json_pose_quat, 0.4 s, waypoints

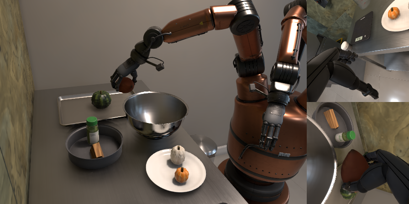R 406 -592 197, -32 -20 -93, 78 -61 -14, 56, tips 13 8 105, 18 76 106, 4 77 105, -11 74 102. L 422 -77 140, 0 0 -100, -100 0 0, 81, tips 13 10 103, 18 -89 104, 3 -89 105, -11 -90 102. Camera 1158 -184 590, -82 -32 -47, -39 92 6
{"right": {"position": [0.406, -0.592, 0.197], "rotation": [0.017, 0.875, 0.444, -0.191], "gripper": 0.056, "thumb": [0.013, 0.008, 0.105], "index": [0.018, 0.076, 0.106], "middle": [0.004, 0.077, 0.105], "ring": [-0.011, 0.074, 0.102]}, "left": {"position": [0.422, -0.077, 0.140], "rotation": [0.000, -0.707, 0.707, 0.001], "gripper": 0.081, "thumb": [0.013, 0.010, 0.103], "index": [0.018, -0.089, 0.104], "middle": [0.003, -0.089, 0.105], "ring": [-0.011, -0.090, 0.102]}}

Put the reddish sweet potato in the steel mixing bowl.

{"right": {"position": [0.401, -0.494, 0.200], "rotation": [-0.049, 0.883, 0.427, -0.187], "gripper": 0.042, "thumb": [0.012, 0.031, 0.102], "index": [0.017, 0.062, 0.105], "middle": [0.004, 0.072, 0.105], "ring": [-0.010, 0.071, 0.102]}}
